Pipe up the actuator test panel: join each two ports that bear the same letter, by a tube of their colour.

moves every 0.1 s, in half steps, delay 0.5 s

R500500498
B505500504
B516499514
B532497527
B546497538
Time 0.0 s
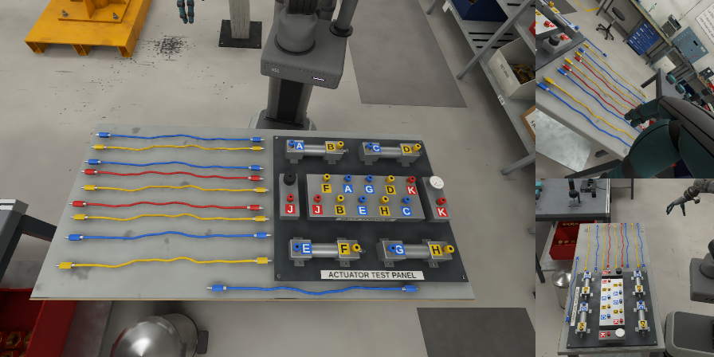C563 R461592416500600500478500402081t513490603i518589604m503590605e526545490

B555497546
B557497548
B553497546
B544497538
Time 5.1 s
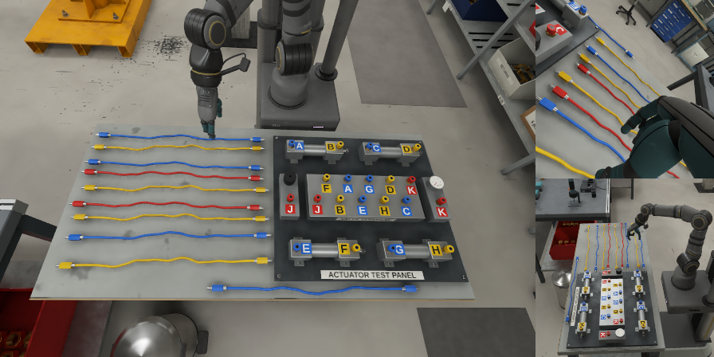C563 R477631348510597522480523405028t513509605i513563605m505536563e523565424

R519544483462494439500t500502500i500501500m499500500
R520538489464492443500t501512497i501493497m500500499
R522534493468492451500t499495502i498511503m500500501
R530534495477494463500
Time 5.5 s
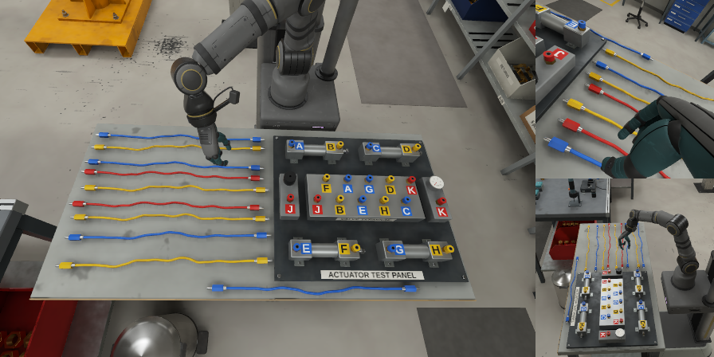C563 R483642337544588518488525404014t513520604i513556605m506536563e523571398

R534532497485496475500t499493502
R526522499
R514512499
hold
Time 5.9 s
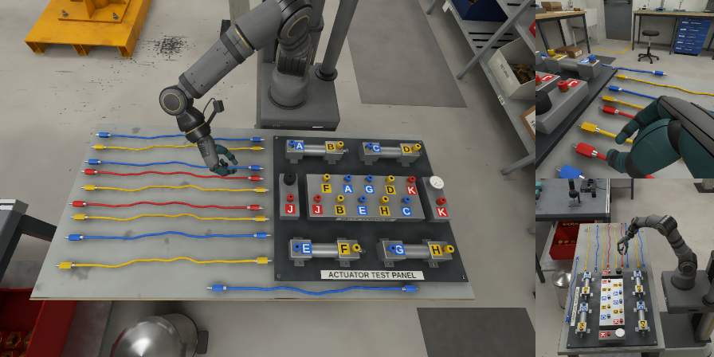C563 R488649334571570504498507400001t514529603i514548603m505536562e514578389

hold
hold
R508508498t500502500
R518518497500502500500t500501500i500499500
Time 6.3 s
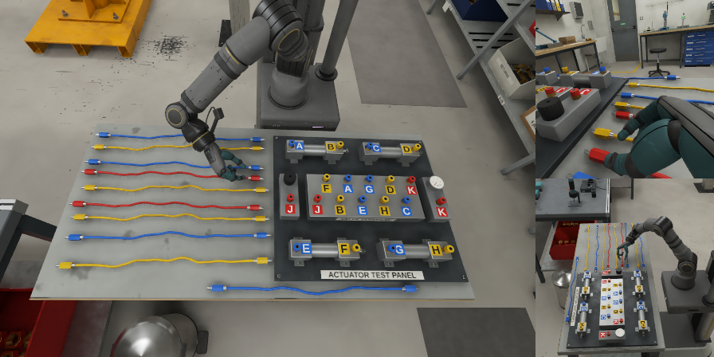C563 R492653333579562501500500400011t512522605i513556605m505537563e511581386

R532532497
R538536497502502498500
R532532497
R522520497
R512510500
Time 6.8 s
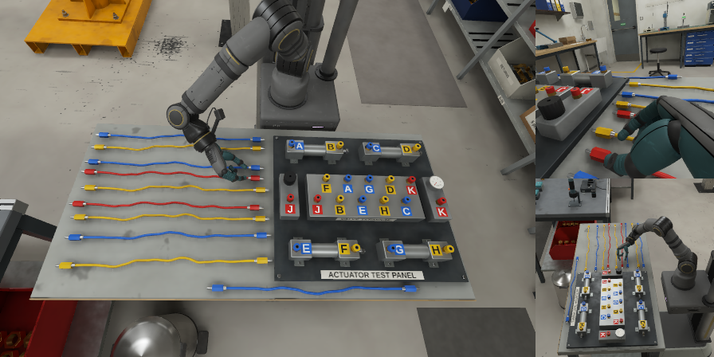C563 R493654333579562501500500400011t512523605i513556605m505537563e511581386

hold
hold
Rt500503500i500498500
Rt500505500i500495500
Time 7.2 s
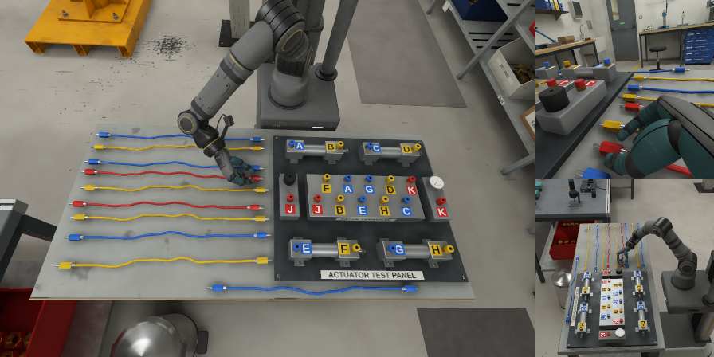C563 R499660333579561500499501400010t513523605i513555605m505536563e513582385

Rt500505500
Rt500505500i500495500
Rt500501500i500499500
Rt501511496i502489496m500500499
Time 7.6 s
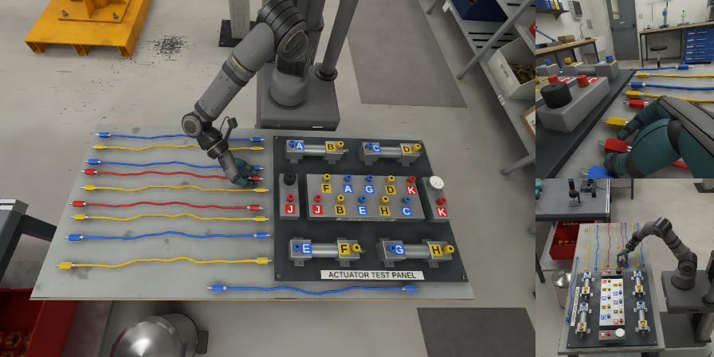C563 R500660333579561500499501400009t513524605i513555605m505536563e513581385

Rt502521491i504480491m500500497
Rt503527487i505474487
Rm500500497
R500492500m500500497
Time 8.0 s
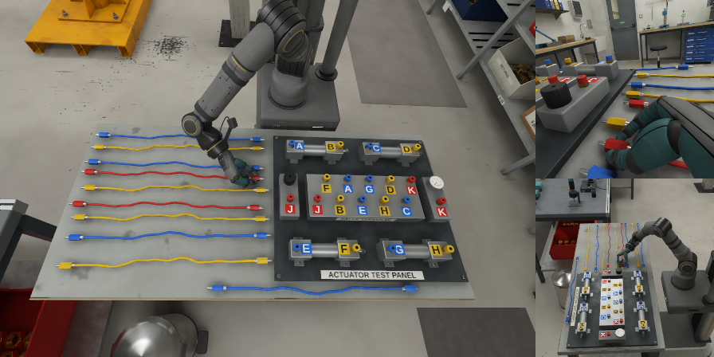C563 R500660333579561500499501400004t513527605i513552606m505536563e513581385

R500480500i505474487
R500454500m500500497
R500432500
R500426500
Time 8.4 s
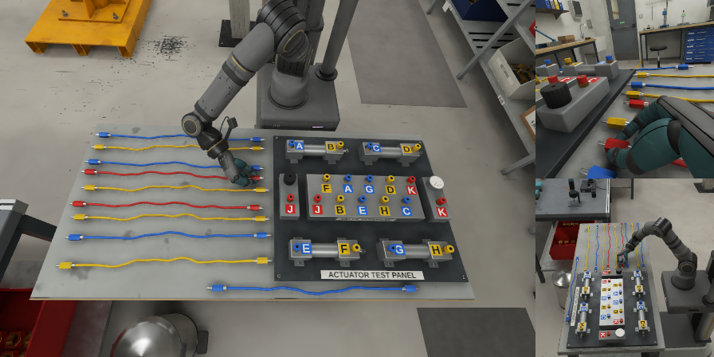C563 R500660333579561500499501400001t513530604i513550605m505537560e513581385

R500438500m500500498
R500460498
hold
Rm500501498
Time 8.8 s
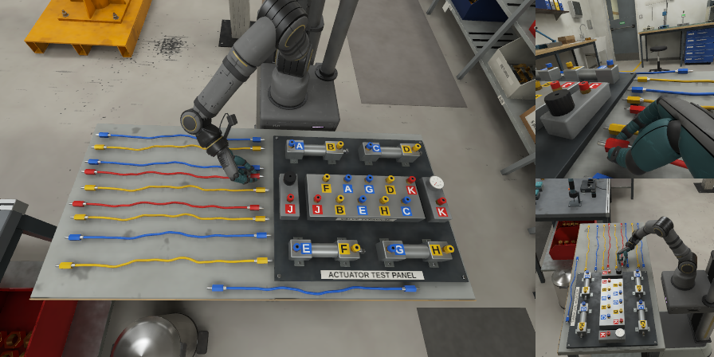C563 R500654333579561500499501400001t513530604i513550605m505537556e514578389

hold
hold
R508482492500496510500
R521464481501492520500
